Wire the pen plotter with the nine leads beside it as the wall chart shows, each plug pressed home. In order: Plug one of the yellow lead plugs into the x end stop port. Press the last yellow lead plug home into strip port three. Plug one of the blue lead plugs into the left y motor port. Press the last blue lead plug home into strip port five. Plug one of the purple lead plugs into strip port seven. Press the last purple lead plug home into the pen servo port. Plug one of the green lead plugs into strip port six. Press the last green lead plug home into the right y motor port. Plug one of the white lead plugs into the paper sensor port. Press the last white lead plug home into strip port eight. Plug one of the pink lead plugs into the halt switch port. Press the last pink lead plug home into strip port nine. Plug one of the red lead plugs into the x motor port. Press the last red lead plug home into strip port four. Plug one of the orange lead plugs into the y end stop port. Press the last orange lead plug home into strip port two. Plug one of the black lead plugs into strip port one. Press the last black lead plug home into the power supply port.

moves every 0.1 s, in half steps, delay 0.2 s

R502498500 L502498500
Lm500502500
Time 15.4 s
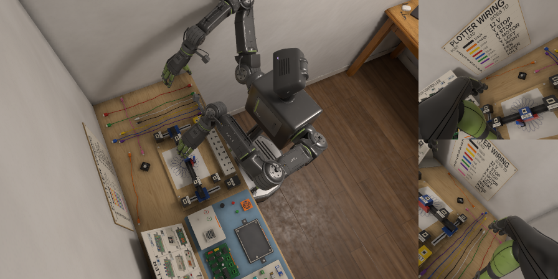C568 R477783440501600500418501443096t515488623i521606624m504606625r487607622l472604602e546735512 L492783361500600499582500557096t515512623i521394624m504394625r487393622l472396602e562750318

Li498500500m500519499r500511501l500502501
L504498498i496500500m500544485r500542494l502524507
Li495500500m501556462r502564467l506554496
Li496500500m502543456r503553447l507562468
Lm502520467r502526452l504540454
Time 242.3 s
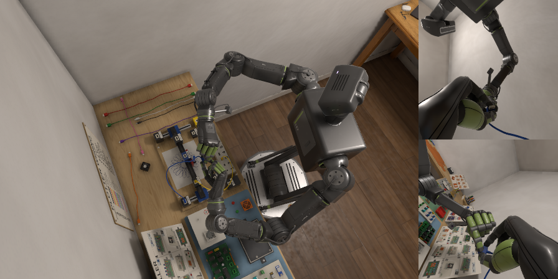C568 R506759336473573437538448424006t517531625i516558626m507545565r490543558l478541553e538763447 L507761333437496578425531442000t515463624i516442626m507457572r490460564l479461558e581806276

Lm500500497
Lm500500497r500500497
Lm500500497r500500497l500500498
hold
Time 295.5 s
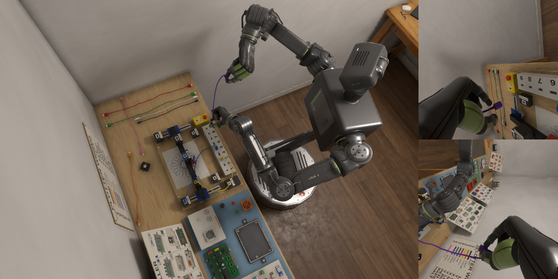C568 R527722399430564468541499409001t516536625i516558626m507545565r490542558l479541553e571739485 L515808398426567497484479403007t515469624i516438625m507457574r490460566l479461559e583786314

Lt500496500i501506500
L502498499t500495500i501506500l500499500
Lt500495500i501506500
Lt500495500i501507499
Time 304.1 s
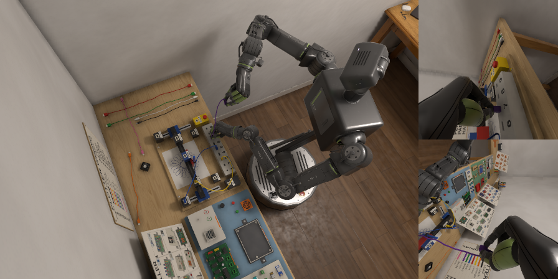C568 R529754394430564468541499409001t516536624i516559626m507545565r490542558l479541553e570756493 L517841393441577475559519421000t512456623i516448626m507455563r490457556l478458551e599819323

L505512497
L502512496
L501512495
hold
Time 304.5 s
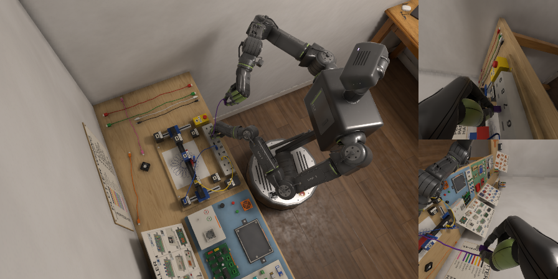C568 R529754394430564468541499409001t516536624i516558626m507545565r490542558l479541553e570756493 L517841393441577474559519421000t512456623i516448626m507455563r490457556l478458551e599819323

hold
L502512496
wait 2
L502508496
L501502497i503515495
L499498498t504494498i502509497m500501502r500501502l500501501
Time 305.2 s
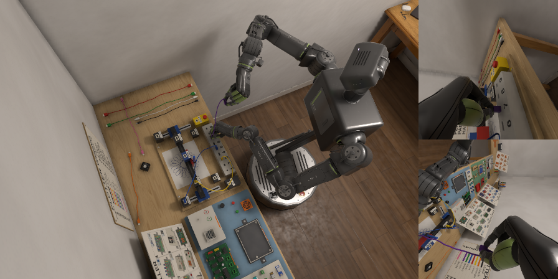C568 R529754394430564468541499409001t516536624i516558626m507545565r490542558l479541553e570756493 L517841393441577475559519421000t512456623i516448626m507455563r490457556l478458551e599819323

L498496497t503504500i500498499m500501506r500502504l500501503
L501496497t502511501i498490500m500503509r500501506l501502507
R504498495 L502494499t502512501i498489500m500501508r500501504l501501505
R503500489 L507484503t503513501i498488500m499500506
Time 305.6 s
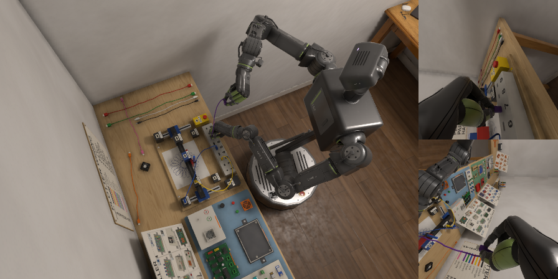C568 R528754394430564468541499409001t516536624i516558626m507545565r490542558l479541553e570756493 L516840393442577474559518421000t513458624i517448626m507456565r490458558l478459552e599818323

R502502480 L515472510i498490500m500500502r500500502l500500502
R498504473497496495500 L522458517t500501500i498491500m500499502
R497504472493494488500 L530454519t499498500i499498501r500500502
R496506470490492483500 L531456517503508510500i500502501r500500502l501500501
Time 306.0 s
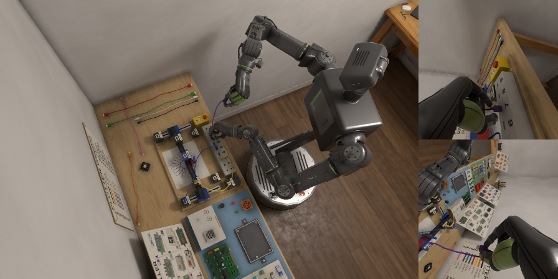C568 R528754392430564468541499409001t516536624i516558626m507545565r490542558l479541553e569756491 L517838394442577474559518421008t516470624i516438625m506457574r490459562l478460557e598818323

R495506468488490479500 L529458513506516522500t500504500i500498500
R492506467487488475500 L527462507507522531500t500505500i500498500e520506460
R492506467485486471500 L527460502508526537500r500501501
R492506467483484471500 L528456488508528542500
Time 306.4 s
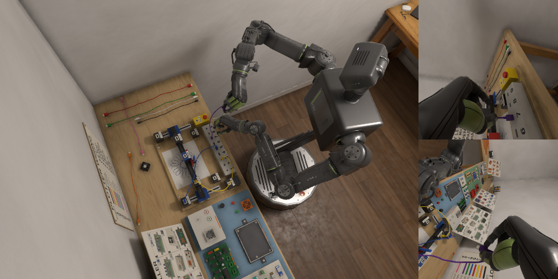C568 R527756386441570460545488412001t516536624i516558626m507545565r490542558l479541553e566759486 L523829398435573479553524418008t515469624i515436626m507456574r490459565l479460559e599818322

R492508467483484471500e483528464 L530452475509530543500
R492508467484486473500e484520461 L530448461509530543500
R492508467486486473500 L530444449508530542500
R493510469487488475500 L529442439507530540500
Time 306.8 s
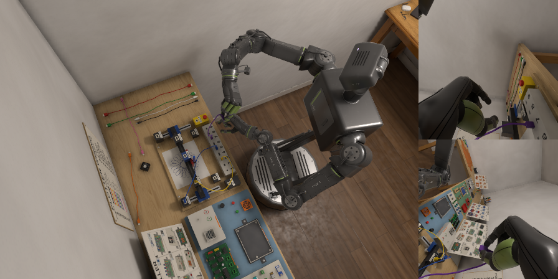C568 R526758379462575446550467420001t516536624i516558626m507545565r490542558l479541553e563765479 L528819397414551499526541412014t515474624i515433626m507456575r490460566l479460559e607820309

R495504468488490479500 L526434431509528539500
R494508471491492485500 L528434425510526536500
R496506474493494488500 L527432424509524534500
R498506478 L525430420507524535500
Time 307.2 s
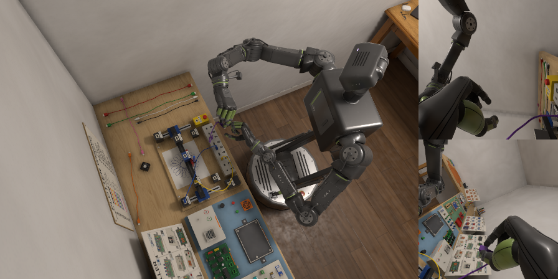C568 R524760372481574436549451428001t516536624i516558626m507545565r490542558l479541553e560769470 L533806386405524521493549413014t515474624i515433626m507456575r490460566l479460559e620817293

R500504481 L522430419506524534500
R501502490 L516432425508524533500
L509432434509522534500
L501436446508520533500
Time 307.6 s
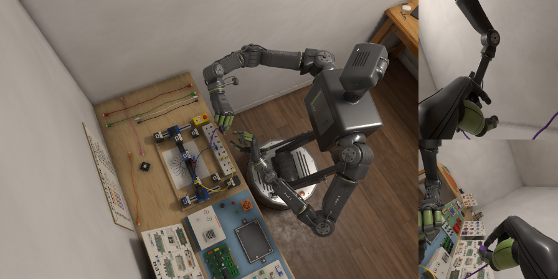C568 R524762366487573433548446431001t516536624i516558626m507545565r490542558l479541553e559771464 L539790369408499538466548419014t515474624i515433626m507456575r490460566l479460559e631813283

L490440459507520528500
L479448477506516522500
L473456493505510516500
L472466507502506508500
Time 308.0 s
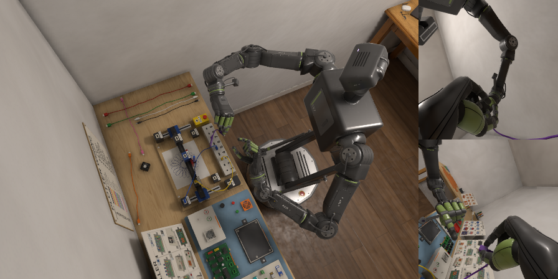C568 R524762366487573433548446431001t516536624i516558626m507545565r490542558l479541553e559771464 L539776357418476552443541429014t515474624i515433626m507456575r490460566l479460559e630811282

L476476514
R504496502 L487488513
hold
hold
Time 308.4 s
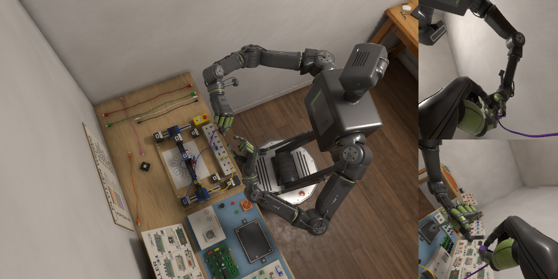C568 R523762366487573433548446431001t516536624i516558626m507545565r490542558l479541553e559771464 L534769357423469556436538433014t515474624i515433626m507456575r490460566l479460559e621810286

R503498501
hold
hold
R502498503 L502498503
R503498505 L503498505
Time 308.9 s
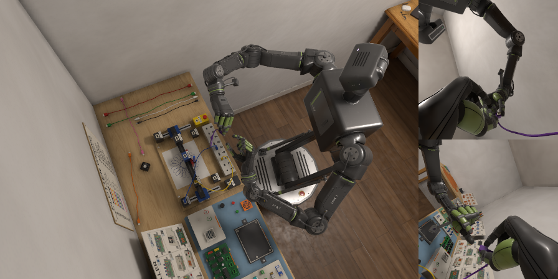C568 R524762366487573433548446431001t516536624i516558626m507545565r490542558l479541553e559771464 L533769358423469556437539433014t515474624i515433626m507456575r490460566l479460559e621810286

hold
R502498503
hold
hold
L498496504499500503500t500497499i500504499
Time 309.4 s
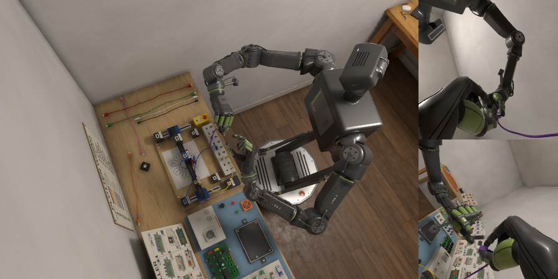C568 R523762366487573433548446431001t516536624i516558626m507545565r490542558l479541553e559771464 L533769358423469556437539433014t515474624i515433626m507456575r490460566l479460559e621810286

R504498502 L492492507t501492498i501508498m500500498r500500498l500500499
L487490510t500498500i500503500m500500499r501500500l500501500
L484490512498500501500t501495499i501505499m500500498r500500499l500500499
L482490513499500503500t500492498i501507498m500500497r500500497l500500497
L482490513499500503500t500501500i500501500m500500501r500500501l500500501
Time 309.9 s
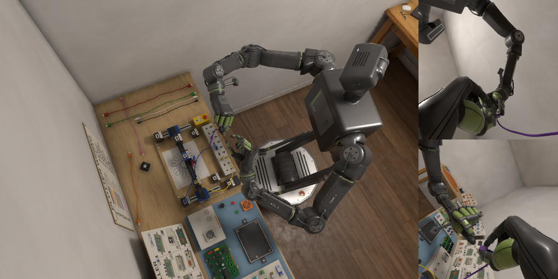C568 R524762366487573433548446431001t516536624i516558626m507545565r490542558l479541553e559771464 L531768359423469556436538433006t516469623i516438624m507456573r490460565l479461559e618809287

L484490512499500503500t500498500i500502500m499500500r500499500l500500501
L485488509499502503500t499506502i499493502m499500502r500500502
L488492507m500500501r500500501l501500501
L492492507498500501500
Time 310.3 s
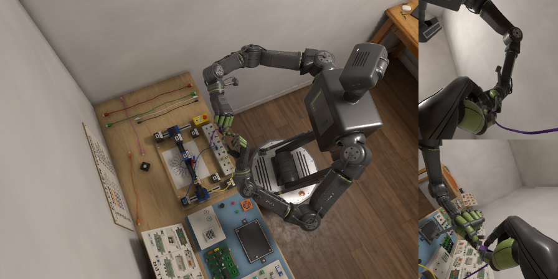C568 R523762366487573433548446431001t516536624i516558626m507545565r490542558l479541553e559771464 L527766362424467556435536433003t516467623i516441624m507456573r490460565l478461559e614809290

Lm500500501
hold
hold
hold
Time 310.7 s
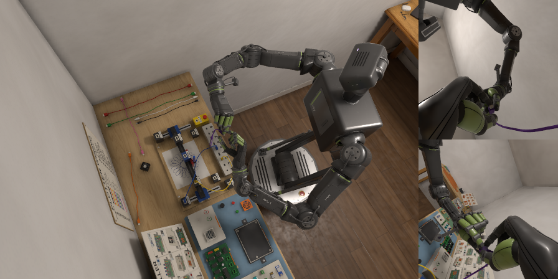C568 R523762366487573433548446431001t516536624i516558626m507545565r490542558l479541553e559771465 L524765363424467557435535433009t515470624i515436625m506456574r490460566l479461559e611807291

L502498503499500503500
L501498506498500504500t500495500i500505500
hold
Lt500495500i500505500
Lt500496500i500505500
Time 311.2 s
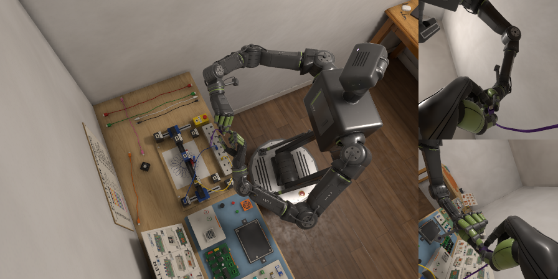C568 R524762366487573433548446431001t516536624i516558626m507545565r490542558l479541553e559771465 L525765363425467557434533433006t515468624i515438626m506456574r490460566l479461559e611807291

Lt500496500i501505500
Lt500496500i500503500
Lt501498499i501504499
Lt501493498i501508497m500500498r500500498l500500499
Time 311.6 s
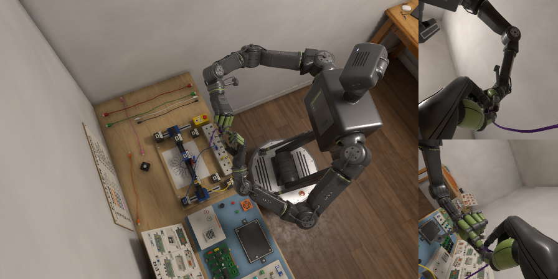C568 R523762366487573433548446431001t516536624i516558626m507545565r490542558l479541553e559771465 L525765363425467557434533433000t515465625i516442626m506456574r490460566l479461559e611807291

Lt501490496i502512495m500500497r500500497l500500497
Lt501489496
Lt501488496i502512496m500500497r500500497l501500497
Lm500500497r500500497l501499498
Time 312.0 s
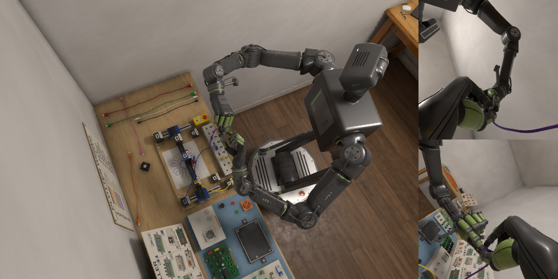C568 R524762366487573433548446431001t516536624i516558626m507545565r490542558l479541553e559771464 L525765363425467557434533433000t515464624i516443625m506456572r490460564l479461558e611807291

Lm500500497l501499498
Lm500500497r500500497l500500498
hold
Rt501506499i501494499 Lm500500497r500499497l500500498
Rt500502500i500498500
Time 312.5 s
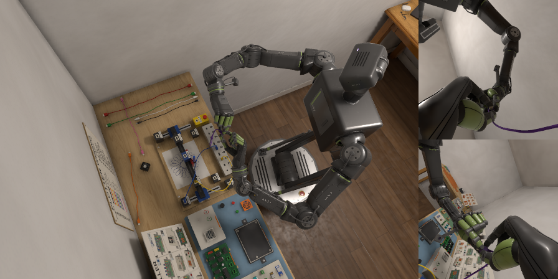C568 R524762366487573433548446431001t516536624i516558626m507545565r490542558l479541553e559771464 L525765363425467557434533433000t515463624i516443626m506456568r490460560l479460554e611807291

Rt500499500i500501500
Rt500497499i500503499 Lm500500497r499499498l500499499
Rt500497499i500503499
hold
Rm500500502r500500502l500499501 Lm500499498r500499499l500499499
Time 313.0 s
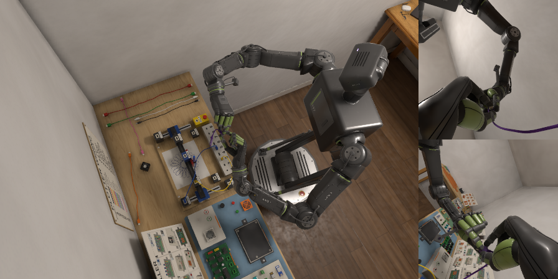C568 R524762366487573433548446431003t515534625i516560626m507545565r490542558l479541553e559771465 L525765363425467557434533433000t515463624i516443626m506456566r490459558l479460552e611807291

R501496502501498497500m500498504l500500503
R498494501502498496500m500499503l500498505
R496492500502496496500m500498505r500500502
R497492502504496495500
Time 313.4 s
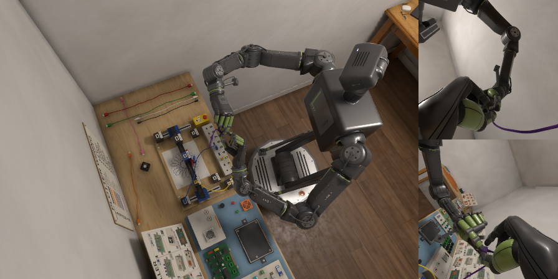C568 R523762366488574433548446431006t515532624i516562625m507544567r490542560l478541554e559771464 L525765363425467557434533433000t515463624i516443626m506455563r490458556l478459551e611807291

R495492503504496495500m499499504r500500502l500500502
R497492502504496495500r500500502
R497492502502496496500m500501502
R497494502502498496500r499500502
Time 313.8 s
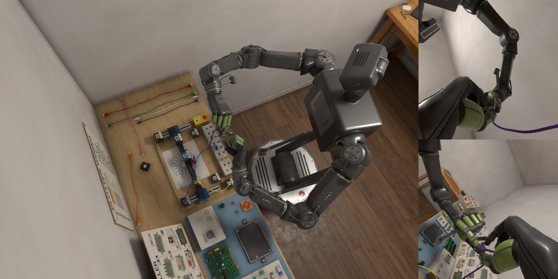C568 R522761366492576435548446431005t515532624i516562625m507542571r490542562l478539558e558769461 L524765363425467557434533433000t515463624i516443626m506454562r490458556l478458551e611807291

hold
R503496501m500501501r500500502
Rr500499501
Rr500499501
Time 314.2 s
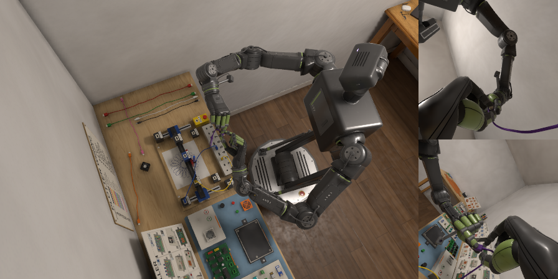C568 R521760366496577436548446431006t515532624i516562625m507543573r490542564l478540559e558767458 L524765363425467557434533433000t515463624i516443626m506454562r490458556l478458551e611807291

Rt500499500r500499501
R501498502502498499500t500503500i500495499m500500499r500499500
R501498502502496496500t500499500i499500500m499500500r500500501
R500498500502496496500t500503499i500496499m500500499r500500499l501500500
R500498500502498496500t500499501i500502501m500500501r500500501
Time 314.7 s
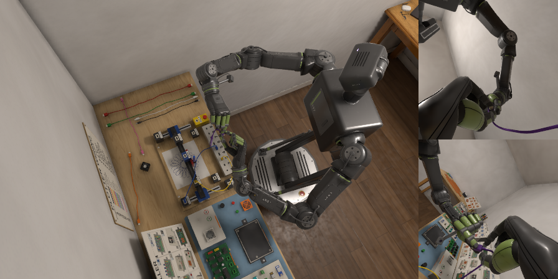C568 R521760366496577437548446431006t515532624i516562625m507544574r490540566l478540559e558766458 L525765363425467557434533433000t515463624i516443626m506454562r490458556l478458551e611807291

R503498501502498496500
hold
hold
Rt500506500i501494500
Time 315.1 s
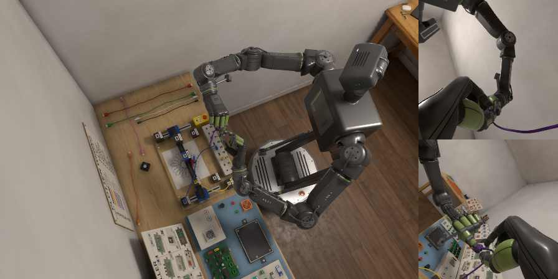C568 R521760366500579438548446431005t515532624i516561626m507544574r490540566l479540559e558765455 L524765363425467557434533433000t515463624i516443626m506454562r490458556l478458551e611807291

hold
Rt500507500i501493500
Rt499506499i500493499
Rt499506499i500494499
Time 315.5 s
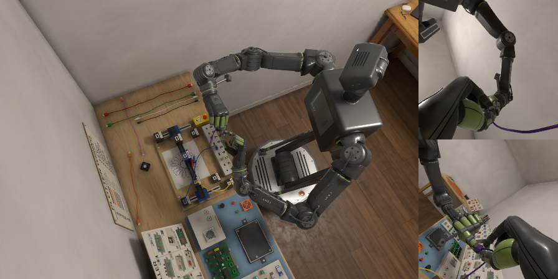C568 R521760366500579438548446431000t515537625i516557626m507544574r490540566l479540559e558765455 L525765363425467557434533433000t515463624i516443626m506454562r490458556l478458551e611807291

Rt500507500i501494499
Ri501494499
Rt500507499i501493498
R503498501t500505498r500500499
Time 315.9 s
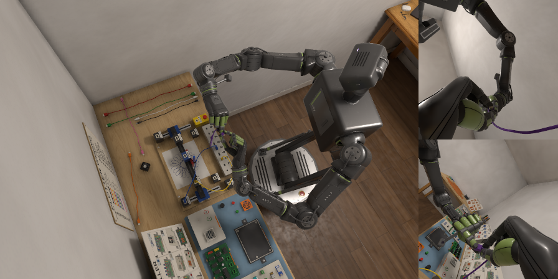C568 R521760366500579438548446431000t515540626i516555626m507544574r490540566l479540559e558765455 L525765363425467557434533433000t515463624i516444626m506454562r490458556l478458551e611807291

Rt500511496i502486495m500500497r500500497l500500498
hold
Rm500500497r500500497l500500497 Lt501492498i501509497r500499500
Rm500500497r500500497 Lt500497499i500503499
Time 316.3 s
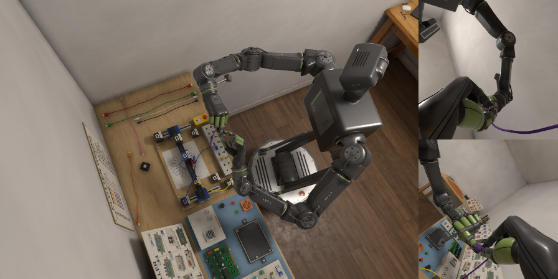C568 R521760366500579438548446431000t515541625i516555626m507544573r490540565l479540558e558765455 L525765363425467557434533433000t515463624i516443626m506454562r490458556l478458551e611807291

Rm500500497l501501498 Lt500501500i500499500r500501500
Rm500500497r500500497l501501498 Lt500503500i500497500r500501500
Rm500500497r500500497l500501498 Lt500505500i499495500
Rm500500497l500500498 Lt500509500i499491499m500501505r500501504l500500503
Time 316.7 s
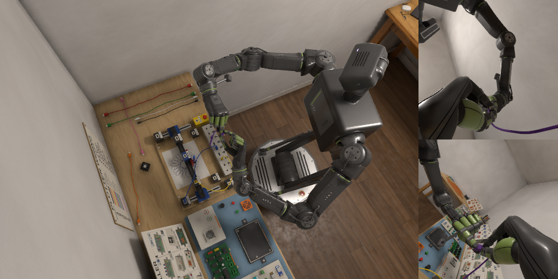C568 R521760366500579438548446431000t515541625i516555626m507544569r490540561l479540555e558765455 L525765363425467557434533433001t515465624i516442626m506454562r490458556l478458551e611807291

Rt500510497i502487496m500500497r500501498l500500498 Lt500506500i499493500m500502507l500501503
Rt501508498i502489497m500500499l500500499 Lt500503500i500496500m500503506r500501507l501502506
Rr500502500l500500501 L503498501m500501505
Rm500500502r500501501 L513502495m500500505r500500504l500500503
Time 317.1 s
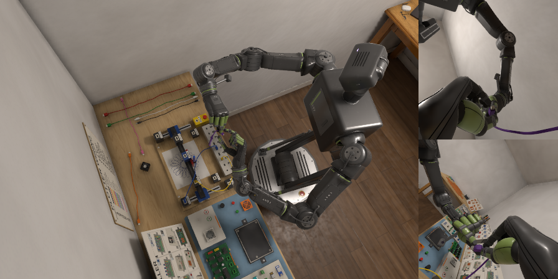C568 R521760366500579438548446431000t515541625i516554626m507544566r490540559l479541553e558765455 L525765363425467557434533433012t515472624i515434625m506456568r490459560l478459554e611807291

Rt500509497 L524506486499498498500m500499504r500500502l500500502
Rr500500501 L534510480498498497500m500500502r500500502l500500502
L538512475496496493500m500499502r500500502
L538508477490490483500
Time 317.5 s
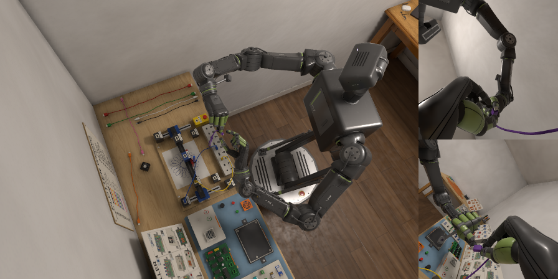C568 R521760366500579438548446431000t515541626i517554626m507544567r490542559l478541554e558765455 L527766361424468557435534432012t515472624i515434626m506457573r490460564l478460558e613808290

L534504482482484474500l500501501
L533502485477480465500
L531502486475480462500
Rr500500501 L530502487475478462500
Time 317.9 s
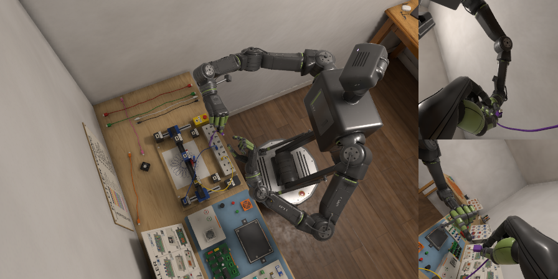C568 R521760366500579438548446431000t515540626i517554626m507544567r490541560l478541554e558765455 L534769356416485552447536423012t515472624i515434626m507456574r490460566l478461560e624803280

L525502487475478462500
R496502509 L520504483477478462500e528398472
R490508515499502503500 L514510477478480464500e524414481
R486514520 L512516474478480464500e515424491
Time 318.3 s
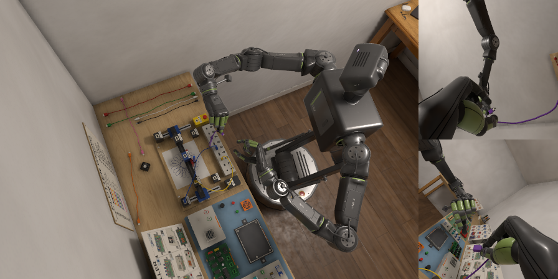C568 R521760366500579438548446431000t515540626i517554626m507544567r490541560l478541554e558765455 L539771353409514539467533412012t515472624i515434626m507456574r490460566l478461560e633781268

R479520527502502503500 L510522462476478460500
R470526532501502506500 L505530450475476459500
R463540536503504510500 L501544439475476459500
R460544538504506511500 L497550432477478462500
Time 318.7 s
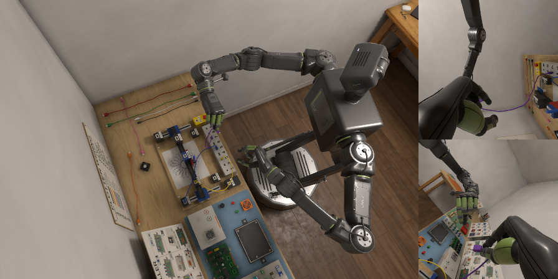C568 R516763370498579439549447430000t515540626i517554626m507544567r490541561l478541554e558765456 L542776344413547518492522403012t515472624i515434626m507456574r490460566l478461560e638764265

R455550538506508515500 L496550430482482469500
R452558536507508516500 L494548436486486476500
R453564530508510521500e500512507 L495544445487490482500
R454566520510512524500e500512507 L496536454490494487500
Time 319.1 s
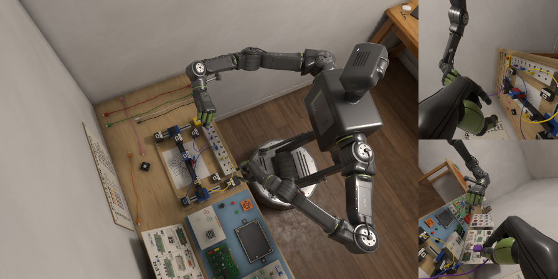C568 R506774377487580442550454426000t515540626i517554626m507544567r490541561l478541554e558768458 L541788328427568497511507401012t515472624i515434626m507456574r490460566l478461560e640761265

R458570511511514526500 L496528463495496491500
R462572499510514529500 L498520473497496495500
R466576490512514532500 L500510488
R468574482513516534500
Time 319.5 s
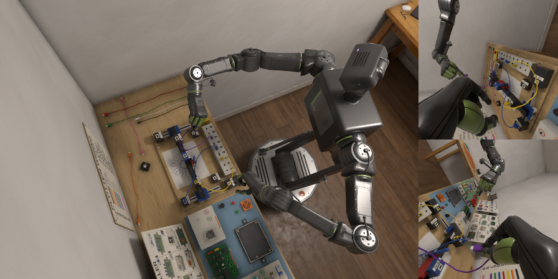C568 R495789381468580450550469419000t515540626i517554626m507544567r490541561l478541554e558772460 L540796318434574490515501401012t515472624i515434626m507456574r490460566l478461560e640762265

R475570470512518532500 L502498503
R482566462511516531500t500510497i501490497e504526491
R492560458507510519500t500511497i501489496r500500499
R495556461503504510500t500512497i502488496m500500499
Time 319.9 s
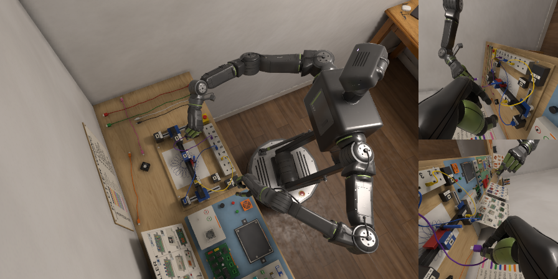C568 R488805376445574462545488412000t515540626i517554626m507544567r490541561l478541554e559780460 L540797317434574489516500401012t515472624i515434626m507456574r490460566l478461560e641762265

R498552469t500511497i502489496r500500498l501500499
R498544480498500501500t501508498i502489497r500500499l501500500
R499536491
R501526495m500500501r500500501
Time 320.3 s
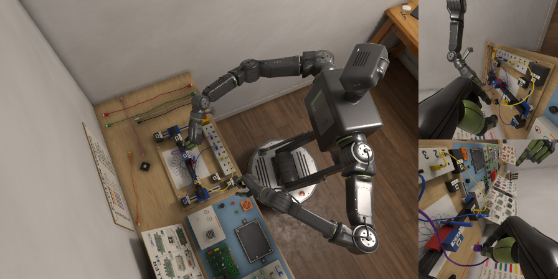C568 R486818368439571466543494410000t515542626i516555627m507544567r490541559l479541554e560784454 L540797317434574489516500401012t515472624i515434626m507456574r490460566l478461560e641762265

R502512496 L502496503
Rt500508497
hold
R502496503l500500501
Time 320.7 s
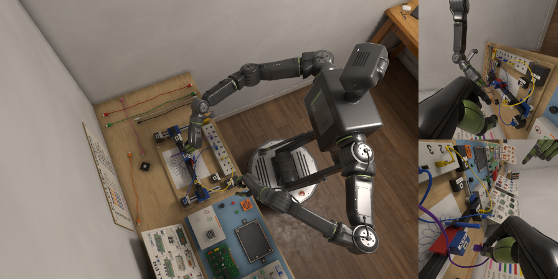C568 R485823366439571465543493410000t515542626i516555627m507544567r490541560l479541554e561788451 L540797317434574489516500401012t515472624i515434626m507456574r490460566l478461560e641762265

hold
hold
hold
R504502502496500500500
R503506505493500500500
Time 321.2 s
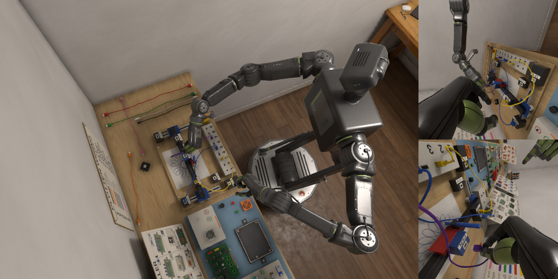C568 R485823366439571465543493410000t515541626i517554626m507544568r490541560l479541555e561788451 L540797317434574489516500401012t515472624i515434626m507456574r490460566l478461560e641762265

R503512505490500499500
R502510503488502500500
R504510502488502500500
R502506503491500501500
